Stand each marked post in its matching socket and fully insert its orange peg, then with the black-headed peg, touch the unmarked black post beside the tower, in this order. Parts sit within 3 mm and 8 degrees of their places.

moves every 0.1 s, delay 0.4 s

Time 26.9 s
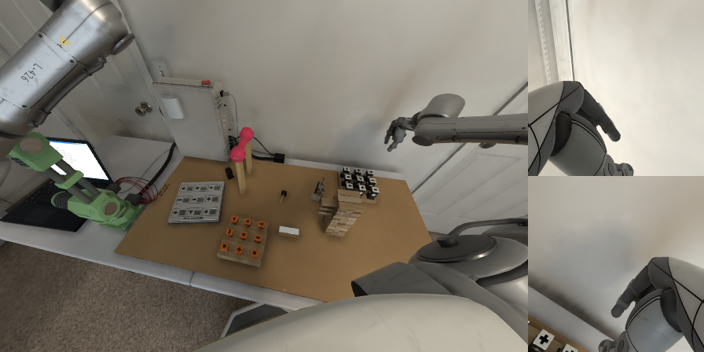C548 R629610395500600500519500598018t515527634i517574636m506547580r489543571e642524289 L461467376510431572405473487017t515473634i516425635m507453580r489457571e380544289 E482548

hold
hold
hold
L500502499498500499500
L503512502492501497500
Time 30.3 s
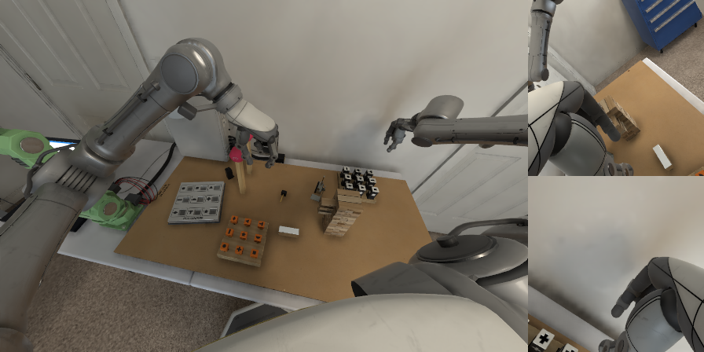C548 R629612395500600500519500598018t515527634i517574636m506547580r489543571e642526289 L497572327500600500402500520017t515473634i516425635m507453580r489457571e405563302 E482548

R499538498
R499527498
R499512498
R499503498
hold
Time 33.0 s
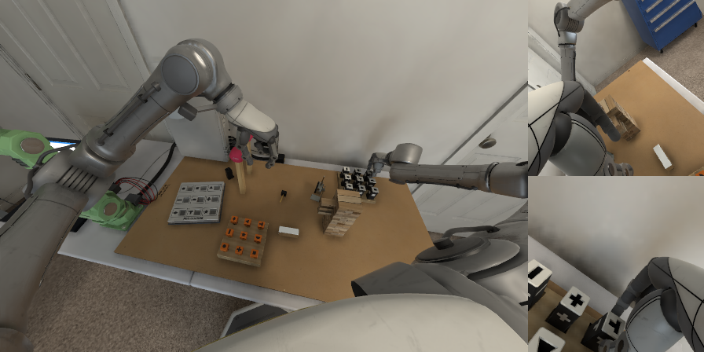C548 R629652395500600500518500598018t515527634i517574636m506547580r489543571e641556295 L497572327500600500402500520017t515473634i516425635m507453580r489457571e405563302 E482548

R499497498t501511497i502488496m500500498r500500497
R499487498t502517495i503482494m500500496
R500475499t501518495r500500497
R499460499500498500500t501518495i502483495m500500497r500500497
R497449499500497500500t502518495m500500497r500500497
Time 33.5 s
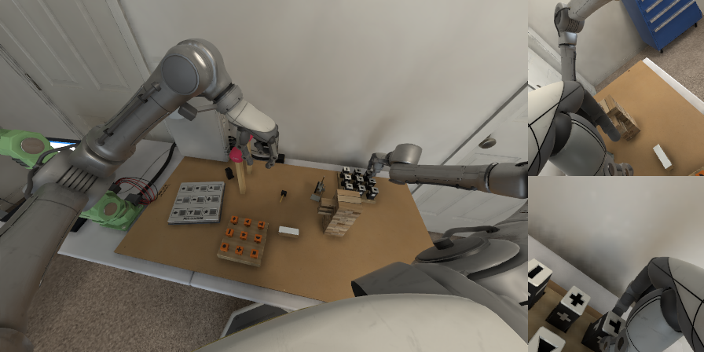C548 R629652395500600500518500598012t515530634i516570635m507547580r489543571e641556295 L497572327500600500402500520017t515473634i516425635m507453580r489457571e405563302 E482548

R492440500500494500500t502518495m500500497r500500497
R486437502499492500500t501518495m500500497r500501497
R479437504499489500500t501518494m500500497r500501497
R472440506499487500500t501518494m500500497r500501497
R465444508500486500500t501518494m500500497
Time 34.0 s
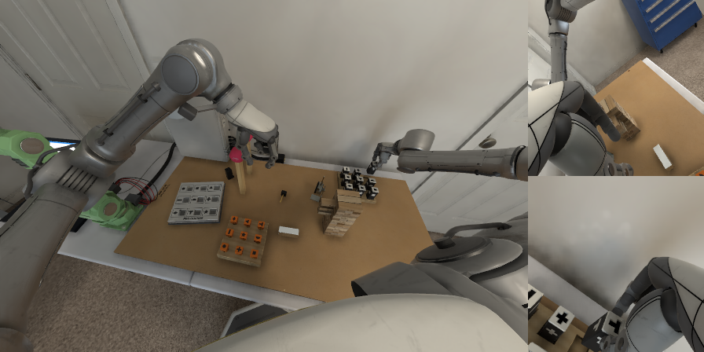C548 R628635395500600500515500599011t515531634i517569635m507548574r489543566e642544293 L497572327500600500402500520017t515473634i516425635m507453580r489457571e404563302 E482548

R459448510500485501500t501517495m500501497r500501498
R455453511499484500500t501517495
R451457511499483500500t501517495r500502499
R448461512500483500500t501517495
R446465513500483501500t501517495
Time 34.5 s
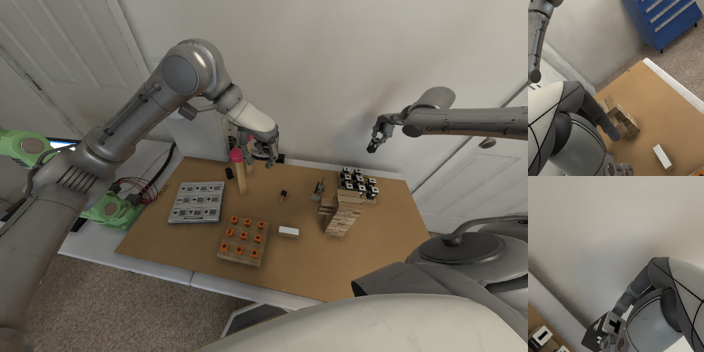C548 R615604399501600500493500600011t515531634i517569635m507548569r489545561e641526292 L497572327500600500402500520017t515473634i516425635m507453580r489457571e405563302 E482548

R444469513500482501500t501517495e484515533
R443472512500482500500t501517495e480514536
R441474512500482500500t501517495e476514538
R440478512500482501500t501517495
R439481511500482501500t501517495
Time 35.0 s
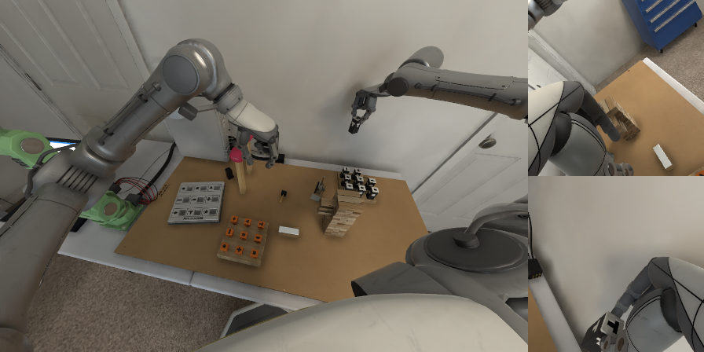C548 R588584406500600500463500593011t515531634i517569635m507549568r489547560e637529300 L498572327500600500402500520017t515473634i516425635m507453580r489457571e405563302 E482548

R439483510500483500500t501517495
R438485509501483500500t501517495
R437488508501483500500t501517495
R436491507501483500500t501517495
R436493506500483500500t501517495
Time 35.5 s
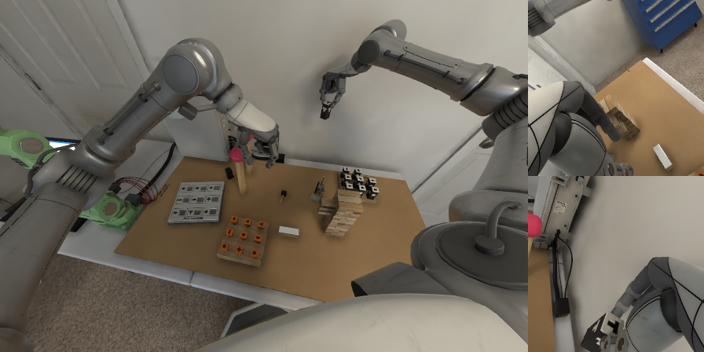C548 R557573412500600499435501576011t515531634i517569635m507549568r489547560e624536319 L498572327500600500402500520017t515473634i516425635m507453580r489457571e405563302 E482548

R435495503500483501500t501517495e449503529
R435498501501483501500t501517495e448502526
R436501499501484500500t501517495e446502523
R436503496501484500500t501517495e446501519
R436507492501485500500t501517495
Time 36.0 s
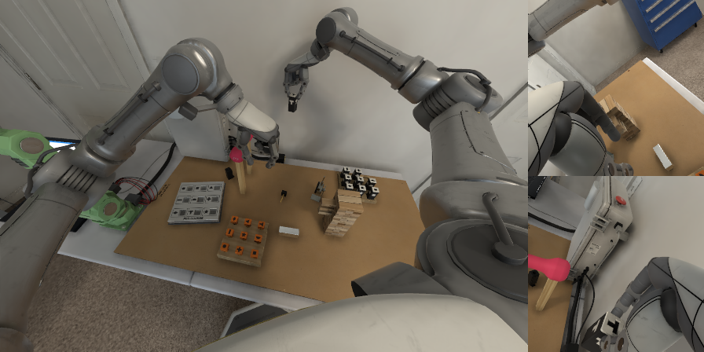C548 R524568416500600499414501552011t515531634i517569635m507549568r489547560e602540337 L498572327500600500402500520017t515473634i516425635m507453580r489457571e405563302 E482548

R437510489501485500500t501517495
R438515485500486500500t501517495
R439517482501487501500t501517495
R443520477501489501500t501517495
R446523473501490500500t501517495
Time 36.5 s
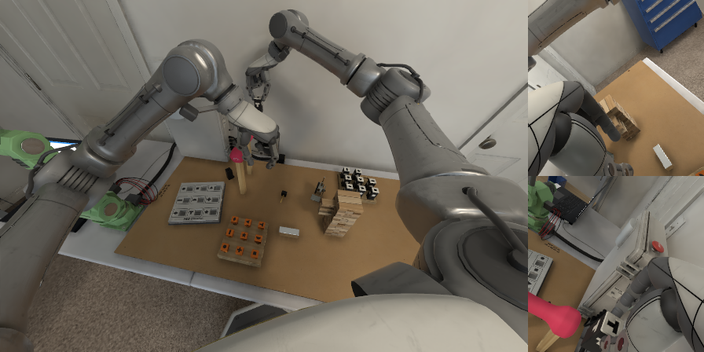C548 R490571414501600500403501524011t515531634i517569635m507549568r489547560e575541347 L498572327500600500402500520017t515473634i516425635m507453580r489457571e405563301 E482548

R450527468500492500500t501517495e468514499
R453530464500493501500t501517495e473516499
R459532460500494501500t501517495
R463533458501496501500t501517495
R468535456501497500500t501517495
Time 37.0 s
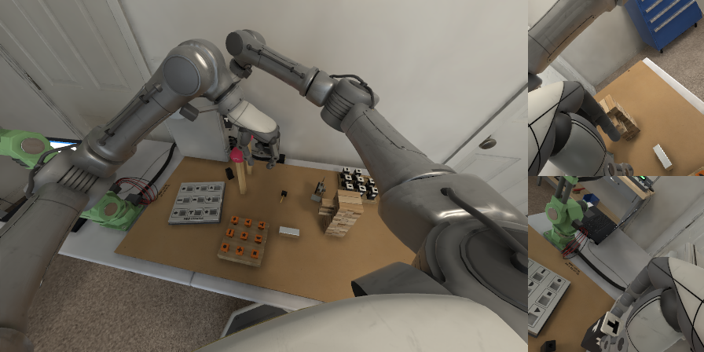C548 R460582403501600500400501502011t515531634i517569635m507549568r489547560e552546349 L498572327500600500402500520017t515473634i516425635m507453580r489457571e406563302 E482548

R472537454500498500500t501517495
R475538452t501517495
R479539452t501517495
R483541451t501517495
R486542452500501501500t501517495e497531491
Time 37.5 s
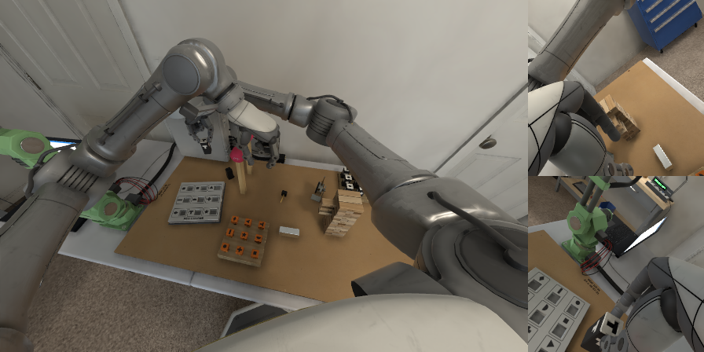C548 R440600382501600501400501494011t515531634i517569635m507549568r489547560e544557348 L498572327500600500402500520017t515473634i516425635m507453580r489457571e406563302 E482548

R489544453t501517495e497531490
R492546456500501501500t501517495
R495546463t501517495
R498543472500499500500t501517495
R499535484t501517495
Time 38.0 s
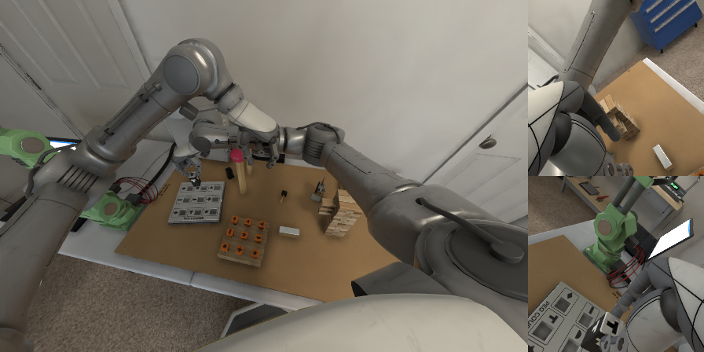C548 R431622357500600500400500494011t515531634i517569635m507549568r489547560e542572344 L498572327500600500402500520017t515473634i516425635m507453580r489457571e406563302 E482548

R500525494500499500500t501517495
R501513498t501517495
Rt501517495
Rt501517495
Rt501517495
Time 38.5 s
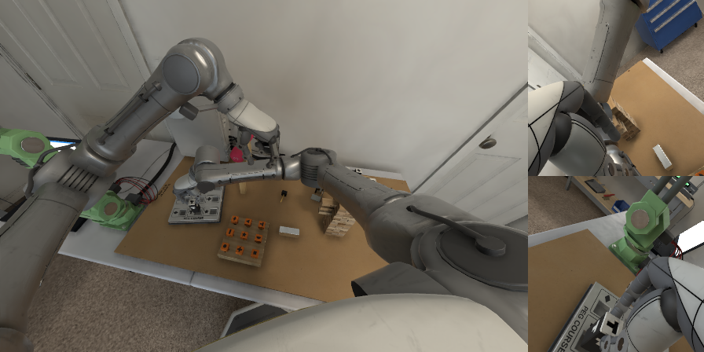C548 R429644343500600500400500494011t515531634i517569635m507549568r489547560e541588338 L498572327500600500402500520017t515473634i516425635m507453580r489457571e406563302 E482548

Rt501517495
Rt501517495
R500499500t501517495
R501499500t501517495
Rt501517495
Rt501517495
Rt501517495
Rt501517495
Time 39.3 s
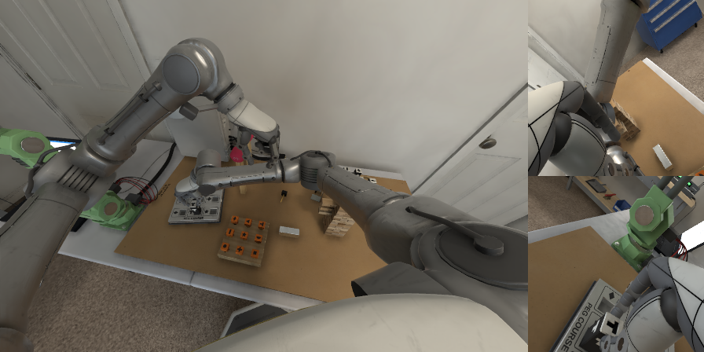C548 R429646343500600500400500494011t515531634i517569635m507549568r489547560e541590337 L498572327500600500402500520017t515473634i516425635m507453580r489457571e406563302 E482548

R499500500498501500500t501517495
R498501502496502502500t501517495
R498501503496503502500t501517495
R499502501t501517495
R500503500t501517495
R500505499t501517495
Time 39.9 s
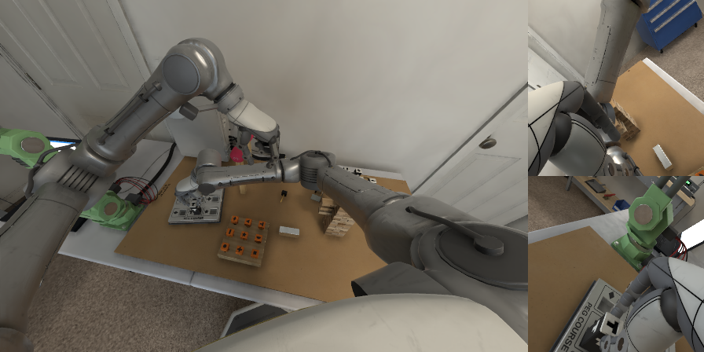C548 R429646343500600498400500495011t515531634i517569635m507549568r489547560e541590337 L498572327500600500402500520017t515473634i516425635m507453580r489457571e406563302 E482548

R500506499t501517495
R500510499t500517495
R501512499t500517495
R501513499t501519495
R500505499t501518495
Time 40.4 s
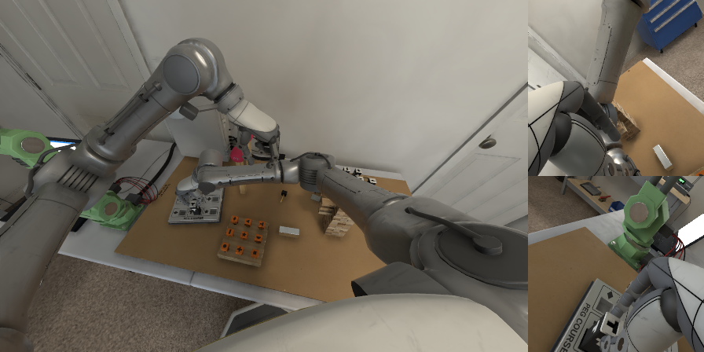C548 R428648344498600495400498497011t515531634i517569635m507549568r489547560e540591336 L498572327500600500402500520017t515473634i516425635m507453580r489457571e406563302 E482548

Rt500518495
Rt500518495
Rt500518495
Rt500518495
Rt500509498i501492498
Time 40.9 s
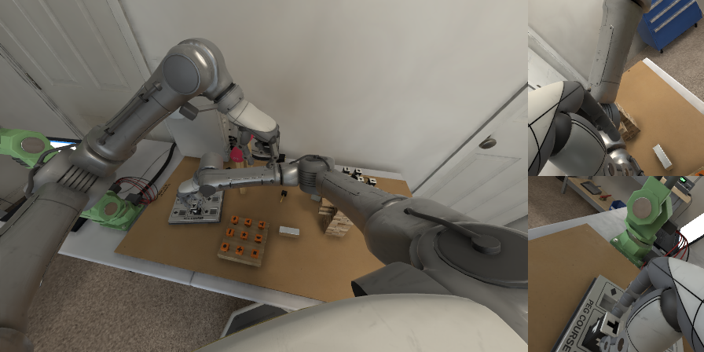C548 R428651344498600495400498497012t515531634i517568635m507549568r489547560e540592335 L498572327500600500402500520017t515473634i516425635m507453580r489457571e406563302 E482548

Rt500501500i500500501
R500502499t500499500i500501500
R500501499
R500498499t500499500i500500499
Ri500501500
R501491498t500498500i500503500
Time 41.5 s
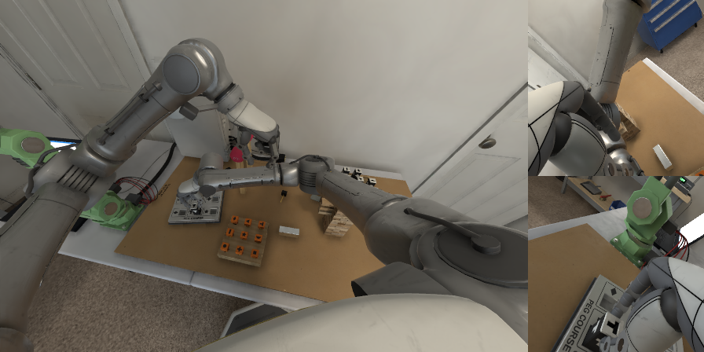C548 R428651344498600495400498497013t515530634i517569635m507549568r489547560e540593335 L498572327500600500402500520017t515473634i516425635m507453580r489457571e406563302 E482548

R501481498i500502500
R501471502
R502465508499499500500i500501500m500499502r500499502
R505458518499498500500t500501500i500502500m500499506r500498505
R510454528498497500500m500498508r500499506
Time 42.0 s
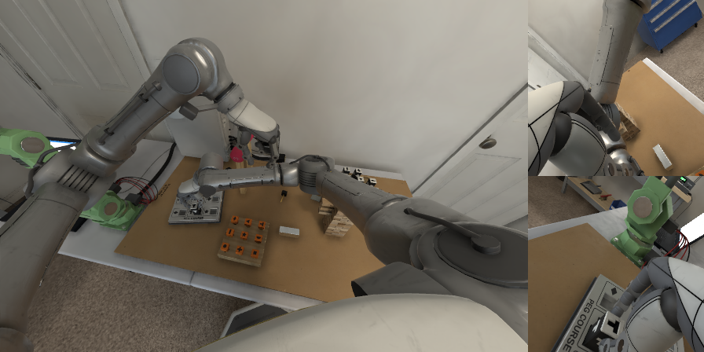C548 R428650344498600495400498497016t515528634i517571635m507549568r489547560e541592335 L498572327500600500402500520017t515473634i516425635m507453580r489457571e406563302 E482548

R514451537498497500500m500499508r500499506
R518452541498497499500r500499505
R521454542498497499500r500498504
R523456542498497499500m500501502r500499503
R527458543498497499500i499500500
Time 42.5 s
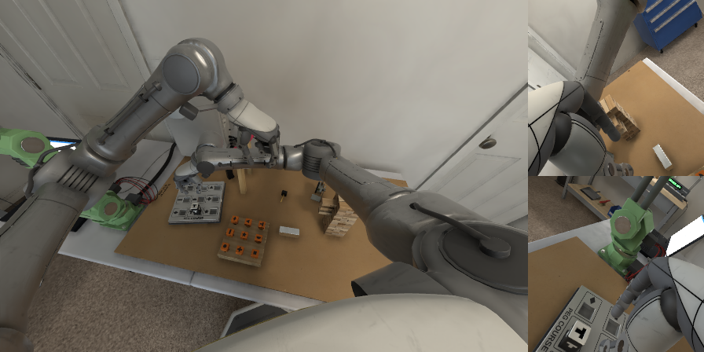C548 R430631351498600494400498495017t515527634i517574635m507547573r489545565e543581341 L498572327500600500402500520017t515473634i516425635m507453580r489457571e406563302 E482548

R530460542497496500500
R534462541497497500500m500500501
R537465539498498499500e501472504
R542468537498498498500
R546470534498498498500
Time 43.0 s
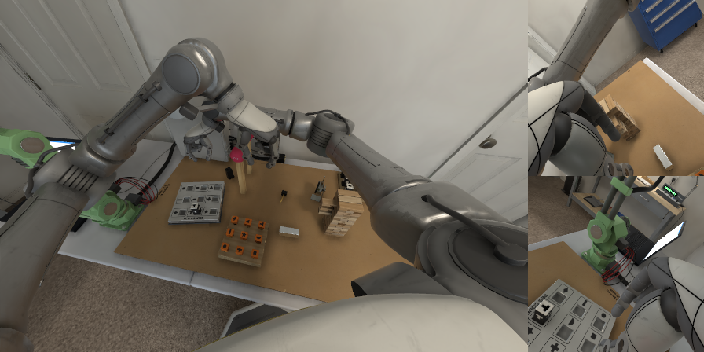C548 R441608374500600491401498489017t515527634i517575635m507547579r489543571e546564347 L498572327500600500402500520017t515473634i516425635m507453580r489457571e406563302 E482548

R550474530497499499500
R554478527497500499500
R558483522497500498500
R561487517497501498500e518487500
R563492511497502498500e526491499
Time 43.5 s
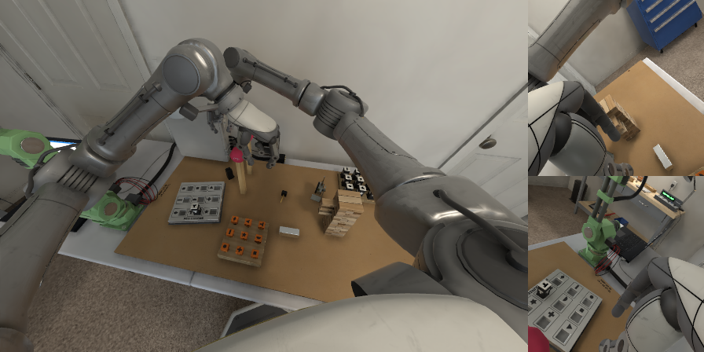C548 R462590395501599486401498484017t515527634i516575635m507547580r489544571e549551349 L498572327500600500402500520017t515473634i516425635m507453580r489457571e406563302 E482548

R565496506497503499500
R565501500497503499500
R564506495496503498500
R563510491496504498500
R562514488497504499500e544506487
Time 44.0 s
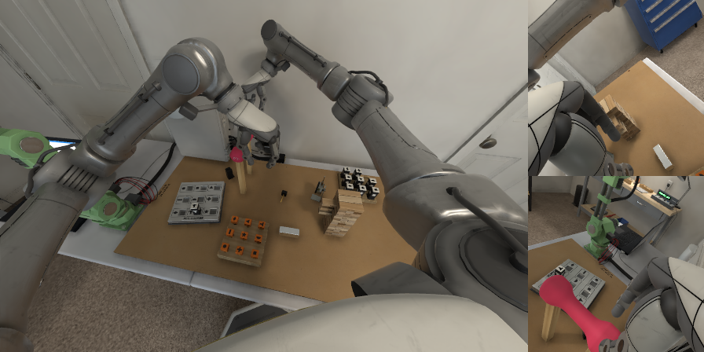C548 R492582407501598481401498485017t515527634i516575635m507547580r489544571e561544349 L498572327500600500402500520017t515473634i516425635m507453580r489457571e406563302 E482548

R561517485497505499500
R560519482496505499500
R558522480496505500500
R556525479497505500500
R554527477497505499500
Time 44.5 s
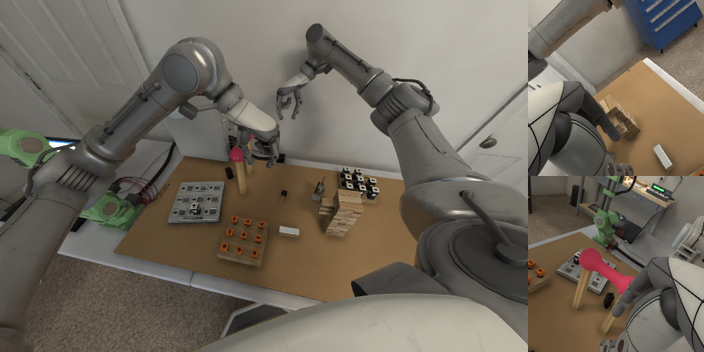C548 R526585405501597476400499492017t515527634i516575635m507547580r489544571e586547344 L498572327500600500402500520017t515473634i516425635m507453580r489457571e405563301 E482548

R552529476497505499500
R550531475497505500500e530505475
R549533474497505500500
R547536474497505500500
R544539474497505500500
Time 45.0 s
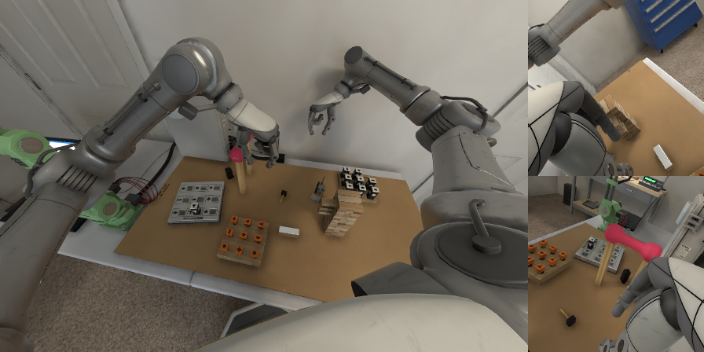C548 R557598396499596470400499501017t515527634i516575635m507547580r489544571e610552331 L498572327500600500402500520017t515473634i516425635m507453580r489457571e405563302 E482548

R541543474497505499500
R538546476498505500500
R531547479498504500500
R523546484498503500500e499520495
R513540489499502499500e495519501
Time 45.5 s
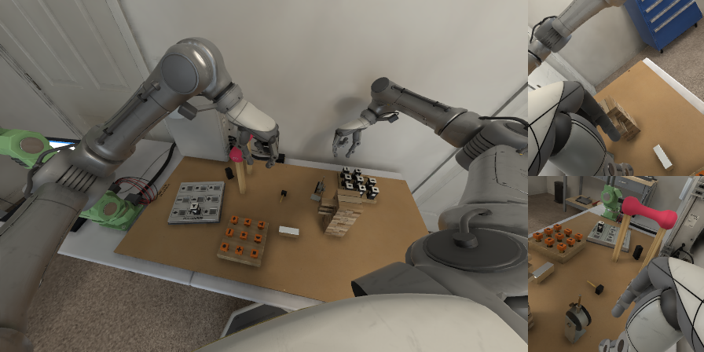C548 R582617383496594466401499511017t515527634i516575635m507547580r489544571e626555317 L498572327500600500402500520017t515473634i516425635m507453580r489457571e405563302 E482548

R505530495e493517503
R501518497e493513505
R500507498
hold
hold
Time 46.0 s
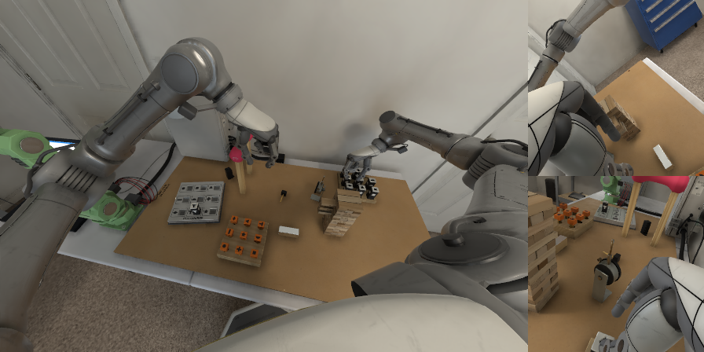C548 R597641374493593463402500517017t515527634i516575635m507547580r489544571e629564311 L497572327500600500402500520017t515473634i516425635m507453580r489457571e404563302 E482548

R499498499
hold
hold
R498498499
hold
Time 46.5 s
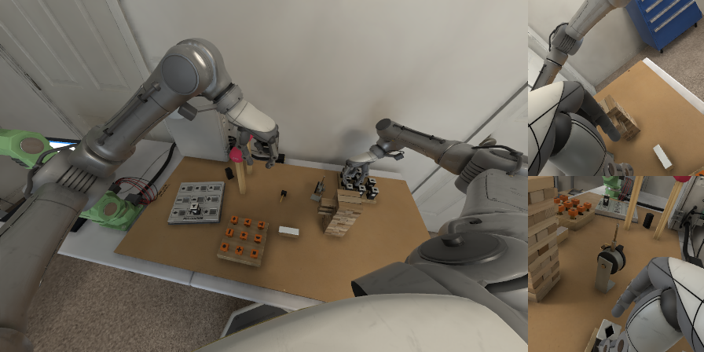C548 R598646374494593463402500517017t515527634i516575635m507547580r489544571e628567311 L498572327500600500402500520017t515473634i516425635m507453580r489457571e405563302 E482548

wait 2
R499502498500501500500
R499507498
R499510499
R499510499
R499507498
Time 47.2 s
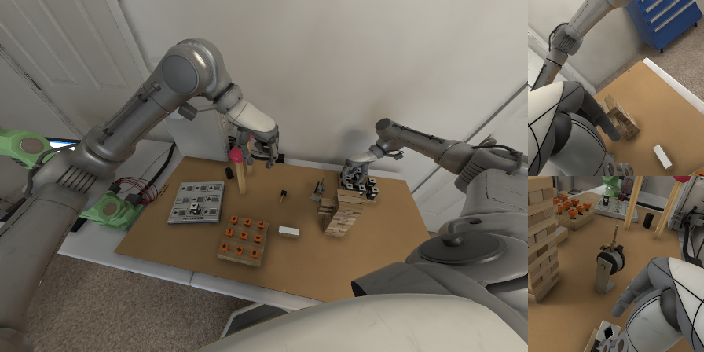C548 R597646374494593463402500517017t515527634i516575635m507547580r489544571e628567311 L498572327500600500402500520017t515473634i516425635m507453580r489457571e405563302 E482548

R499504498
hold
hold
R500499499
hold
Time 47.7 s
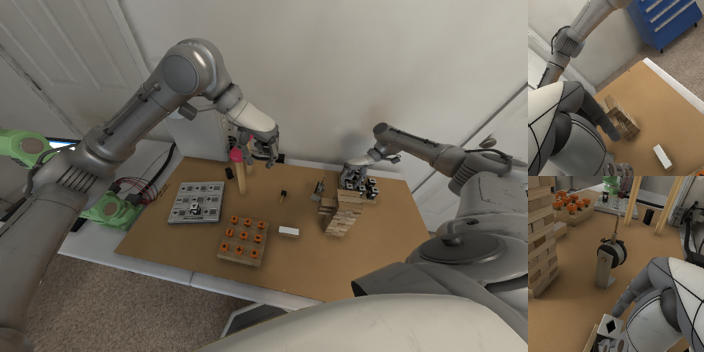C548 R597651374493593463402500518017t515527634i516575635m507547580r489544571e627570312 L498572327500600500402500520017t515473634i516425635m507453580r489457571e405563302 E482548

hold
Rt500501500i500499500 L501509498502497499500
R499499498t501504500i500495500 L503522498505495499500
R499500498 L504538497508493499500
Rt500504500i500495500 L505549497510491499500
R499499499t500499500i500499500 L505558496512491498500
R499495499t500506498i501493498m500500499r500500499 L504563495513494498500
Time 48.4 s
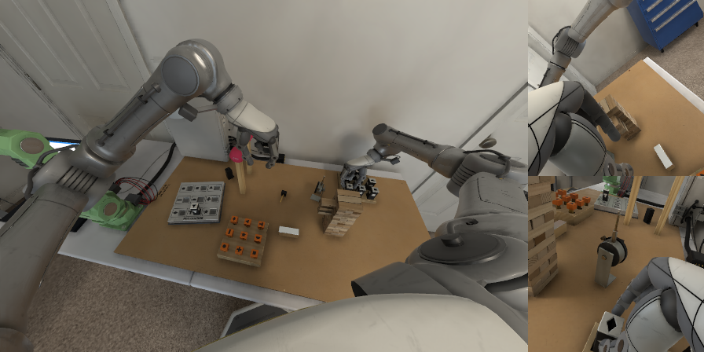C548 R597652374493593463402500518017t515528634i516575635m507547580r489544571e626570312 L498573327500600501402500519017t515473634i516425635m507453580r489457571e404564301 E482548

R499477499t501514496i502486496m500500497r500500497 L501567494513498498500e496553469
R499459498t502519495i503483495m500500496 L498567494512502499500e494551465
R498457497t501517495r500500497 L494567493511507499500e491544463
R495463495500500501500t501518495i502483495m500500497r500500497 L492566493510510499500
R485459491500499501500t501517495m500500497r500500497 L492562494507509499500
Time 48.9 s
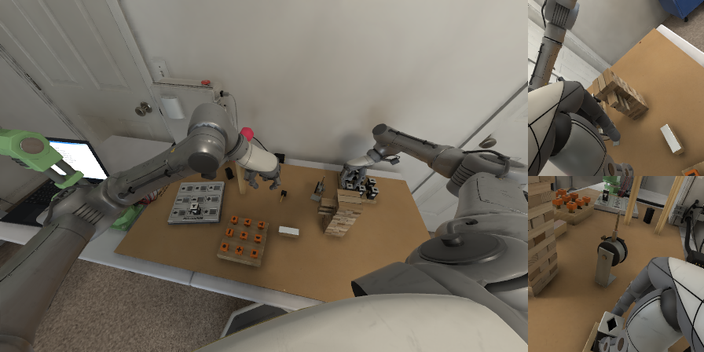C548 R597652374493593463402500518012t515530634i516570635m507547580r489544571e627570312 L501600327501598519400500505017t515473634i516425635m507453580r489457571e401584292 E482548

R474451486t501517495m500500497r500500497 L494555496505507499500
R464449481499498500500t501518495m500500497r500501497e509467491 L496542497
R457452478499498501500t501518495m500500497r500501497e506469494 L498528497
R452458478500498501500t501518495m500500497r500501497 L499514498
R449464478499498501500t501517495i503483494m500500497r500501498
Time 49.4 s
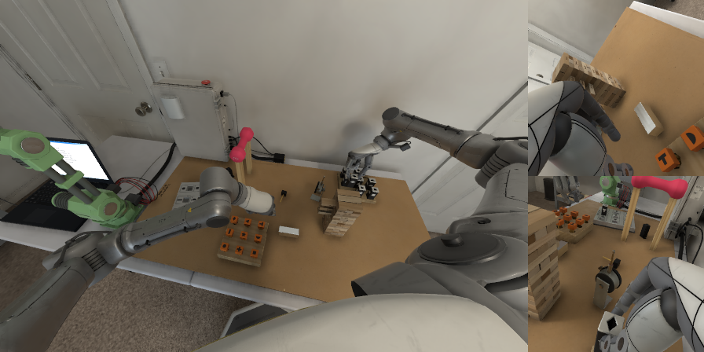C548 R594632372493593464402500518010t515532634i516569635m507547574r489544566e633558308 L499634325506594535401500516017t515473634i516425635m507453580r489457571e397605274 E482548

R445467479499498501500t501517495m500501498
R442472479499498501500t501517495r500502499
R439476480500498501500t501517495m500501499
R437479481500498501500t501517495
R437483483500498501500t501517495e483511526
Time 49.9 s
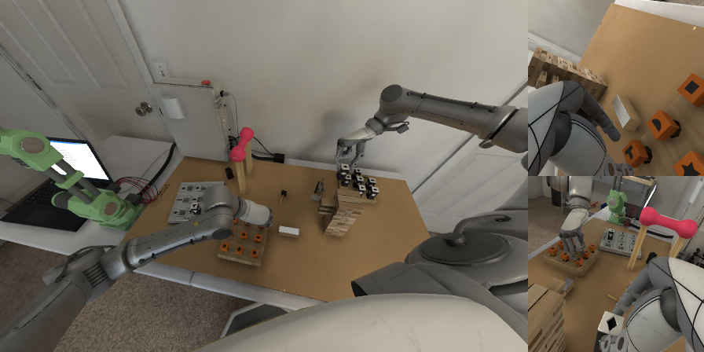C548 R572609362495593463401500514010t516532634i516569635m507547569r489545561e637542304 L498648325507593537402500519017t515473634i516425635m507453580r489457571e397610269 E482548

R436486485500498501500t501517495e479512530
R435490486500498501500t501517495
R433493487t501517495 L500499499
R433496488500498501500t501517495
R433499489t501517495
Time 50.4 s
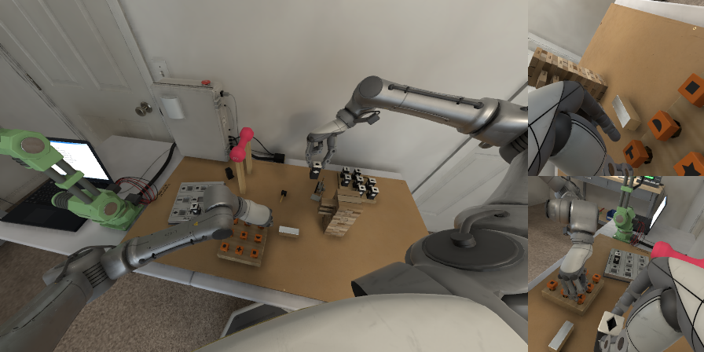C548 R541597352497593463400501510011t515532634i517569635m507548568r489547560e631544312 L498647325507593537402500519017t515473634i516425635m507453580r489457571e397610269 E482548

R433502490501498501500t501517495
R432505491501498501500t501517495
R433508493501498501500t501517495e445517529
R433510494t501517495e441514526
R434513495501499501500t501517495
